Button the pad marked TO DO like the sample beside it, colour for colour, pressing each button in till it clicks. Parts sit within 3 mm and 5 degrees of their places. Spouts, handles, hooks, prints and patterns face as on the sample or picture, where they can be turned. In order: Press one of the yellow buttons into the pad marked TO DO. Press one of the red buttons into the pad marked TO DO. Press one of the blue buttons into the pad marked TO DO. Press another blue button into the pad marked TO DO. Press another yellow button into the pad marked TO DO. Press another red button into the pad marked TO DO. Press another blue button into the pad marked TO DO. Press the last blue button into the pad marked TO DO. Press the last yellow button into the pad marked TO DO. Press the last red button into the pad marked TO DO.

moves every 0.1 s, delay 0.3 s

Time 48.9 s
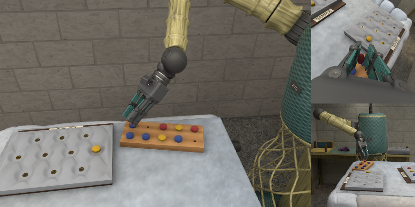C536 R473635413438568460446500584019e533548543

R448511502500508501500e488512479
R451514502500507501500e488515479
R458516502500506501500e489516481
R467515502500504501500e490515483
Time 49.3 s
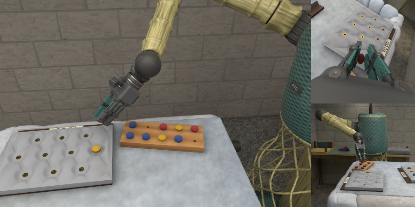C536 R449637414434568469458501591019e528551534

R478512500500502501500e494511490
R487507500500501500500e496507493
R495505500501501500500e498505497
Re499502499
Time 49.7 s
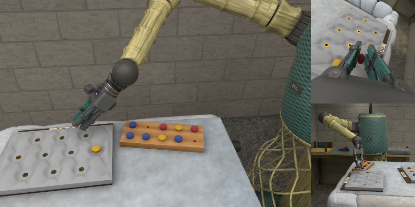C536 R430643415431568475466501594019e523557526

hold
hold
hold
hold
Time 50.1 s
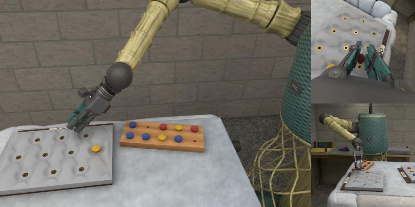C536 R426645415430568476468500595019e522559524

R502500501
R504501503
R506504505
R507507506
R506509505
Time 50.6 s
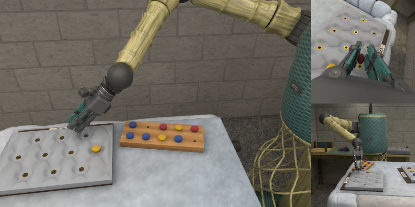C536 R427645415430568476468500595019e522559524

R505510504
R503512502
R501514501e498512502
R500514500
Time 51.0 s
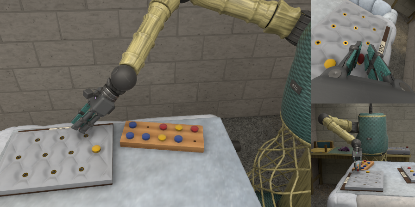C536 R429648417430568476467500595019e523560526

R500512500
R501507499
R501505499
R500506499
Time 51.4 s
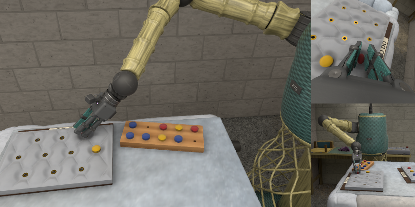C536 R430654418430568476468500595019e522564527

hold
hold
R500508499
R500511499
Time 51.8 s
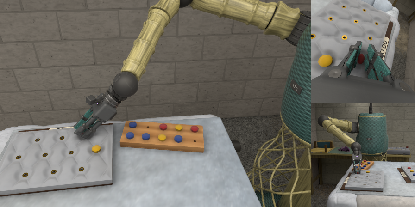C536 R430655418430568476468500595019e522565527

R500512499500500499500
R500511499
R500505499
R500499499
R500498499
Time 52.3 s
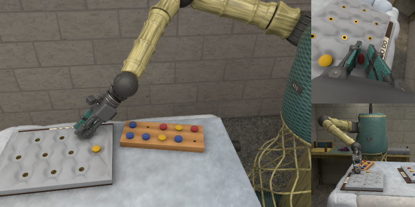C536 R430655418430567476468501595019e522565527

hold
hold
R500499499
R500500499500500500515e500503502
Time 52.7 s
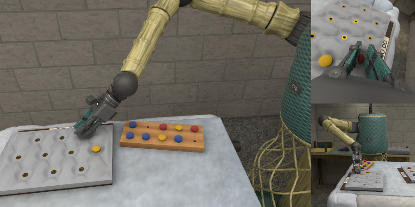C536 R430655418431568476467501595019e522564527

hold
hold
hold
R500500499
R500496499
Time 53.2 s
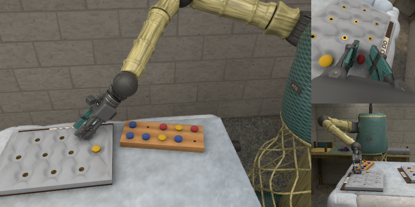C536 R430655418431568476467501594035e522564527

R501490500
R505480500
R511473499500499500506e507482508
R523473498e508484512
